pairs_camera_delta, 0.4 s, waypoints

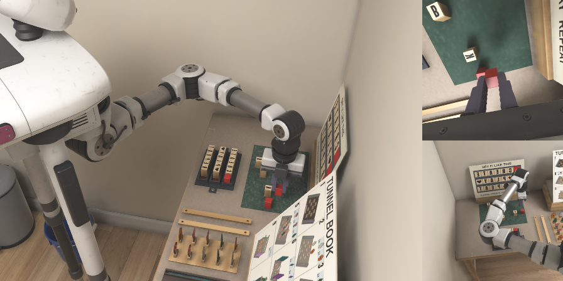R 196 134 1210, 0 76 65, 96 17 -21, 18. Base. Camera 966, 0 -76 -65

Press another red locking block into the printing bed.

position x=-141 y=-51 z=+54 rotation rx=+0.1 ry=-2.1 rz=-1.4 grip=-10 | base forward=+0 left=+0 turn_left=+0.0
